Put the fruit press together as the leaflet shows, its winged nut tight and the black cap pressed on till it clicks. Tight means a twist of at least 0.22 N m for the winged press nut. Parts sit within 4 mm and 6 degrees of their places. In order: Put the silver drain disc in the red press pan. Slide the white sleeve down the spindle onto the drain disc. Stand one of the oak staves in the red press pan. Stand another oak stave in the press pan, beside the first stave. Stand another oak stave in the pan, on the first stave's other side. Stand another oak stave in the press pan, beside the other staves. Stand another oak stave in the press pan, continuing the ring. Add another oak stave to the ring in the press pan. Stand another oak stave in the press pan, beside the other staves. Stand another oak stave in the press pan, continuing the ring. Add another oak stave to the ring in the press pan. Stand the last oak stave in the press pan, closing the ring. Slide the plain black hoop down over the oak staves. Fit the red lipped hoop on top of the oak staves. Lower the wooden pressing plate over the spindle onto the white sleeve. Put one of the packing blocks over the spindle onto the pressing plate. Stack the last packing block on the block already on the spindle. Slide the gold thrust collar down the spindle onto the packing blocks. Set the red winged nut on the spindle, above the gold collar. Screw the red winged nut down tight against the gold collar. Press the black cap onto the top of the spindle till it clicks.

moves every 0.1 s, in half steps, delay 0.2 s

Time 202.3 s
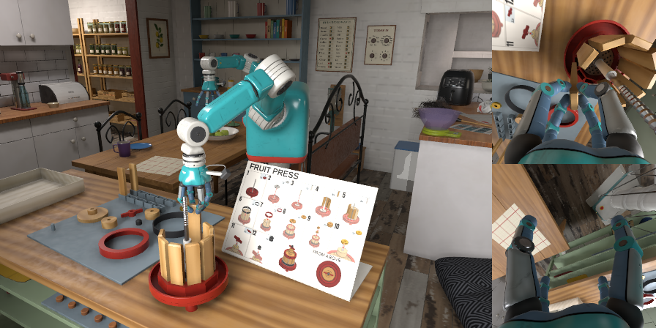C518 R454574737500600500484500401126t500427623i572500623m500572623r428500623e507523787 L467603480500600500550500413013t500513623i514500623m500486622r486500622e521518517

L510514480t501484491i477501486m503521487r518501490
L505516489502502499500t501484491i477501486m503521487r518501490
L503518497t501484491i477501486m503521487r518501490
L502522501500500500500t501484491i477501486m503521487r518501490
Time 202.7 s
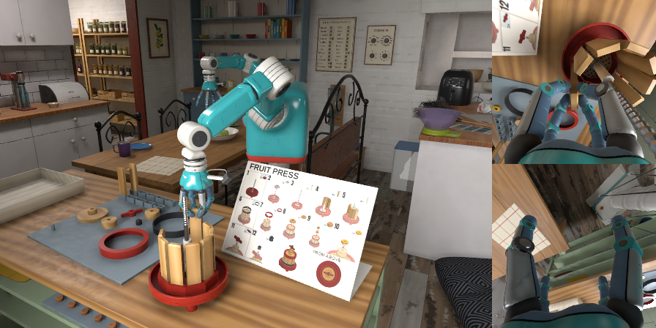C518 R454574737500600500484500401126t500427623i572500623m500572623r428500623e507523787 L468605478500600501548501412013t500513623i514500623m500486622r486500622e520519516

L502526501t501484491i477501486m503521487r518501490
L502528501t501484491i477501486m503521487r518501490
L502522501t501484491i477501486m503521487r518501490
L500510500t501484491i477501486m504521487r518501490
